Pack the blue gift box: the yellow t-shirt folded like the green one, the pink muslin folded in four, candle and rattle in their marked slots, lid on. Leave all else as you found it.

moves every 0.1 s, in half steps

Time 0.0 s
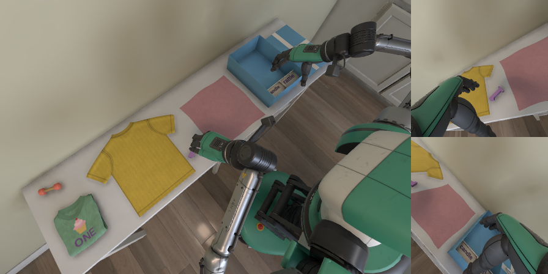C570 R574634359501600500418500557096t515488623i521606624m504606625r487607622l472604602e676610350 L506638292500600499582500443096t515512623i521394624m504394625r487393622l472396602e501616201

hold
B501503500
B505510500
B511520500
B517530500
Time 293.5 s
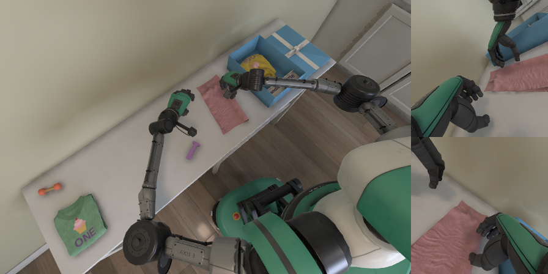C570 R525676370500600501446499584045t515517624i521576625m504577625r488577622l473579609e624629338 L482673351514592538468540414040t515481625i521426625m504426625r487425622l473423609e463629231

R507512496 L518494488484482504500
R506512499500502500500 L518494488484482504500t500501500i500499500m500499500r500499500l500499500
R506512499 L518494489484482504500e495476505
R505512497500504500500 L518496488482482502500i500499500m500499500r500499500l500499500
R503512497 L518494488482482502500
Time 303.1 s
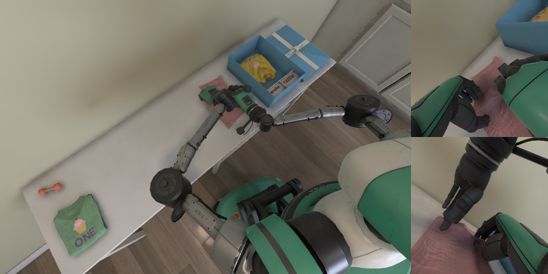C570 R526681368461572557459430559000t516544622i521558625m504558624r488554622l472556609e640646331 L508681360499600502545502411040t515481625i521426625m504426625r487425622l473422609e477630263

hold
hold
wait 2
L500502498
L500506500
L500510500
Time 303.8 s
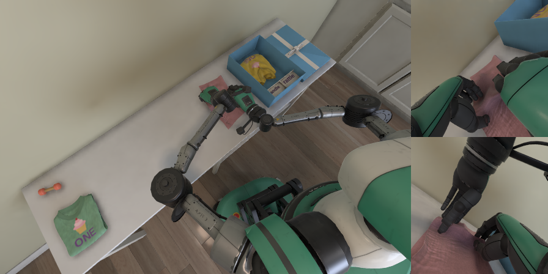C570 R526681368461572557459430559000t516544622i521558625m504558624r488554622l472556609e640646331 L508683360500600502545502411040t515481625i521426625m504426625r487425622l473423609e477631263

L502510500
L502510500
L500512500t501498500i500501500m500502500r500502500l500502500
Lt501493499i500502500r500506500l500506500
L500510498t502487498i499505499m500503499
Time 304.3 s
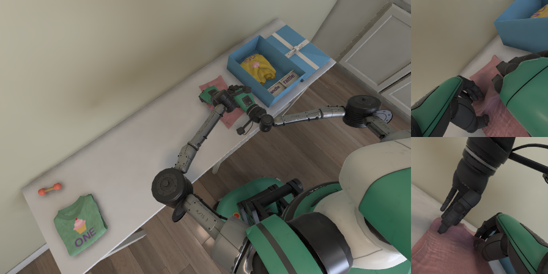C570 R527681368461572558459430559000t516544622i521558625m504558624r488554622l472556609e640646331 L508683360500600502545502411036t514478624i521428625m504427625r487429622l473427609e477631263

Lt502483497i499507499m500504499r500504500l500504500
Li500506499m500504499r500503500l500503500
Li500505500m500504500r500503500l500503500
L500508500t500499500r500504500l500504500
L500508498500502500500t500503501i500501500
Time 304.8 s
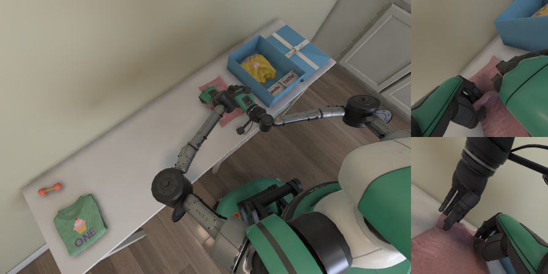C570 R527681368461572557459430559000t516544622i521558625m504558624r488554622l472556609e640646331 L508684361499600503545503411015t516464622i521435624m504433624r487435622l473433609e477631263

L501510498t500504502m500501501r500503500l500503500
R500500500 Lt500505502i500499501l500503500
Li500498501r500502500
Lt499506502i500499501r500502500
L500512498l500501500
Lt499506501i500499500r500499500l500499500
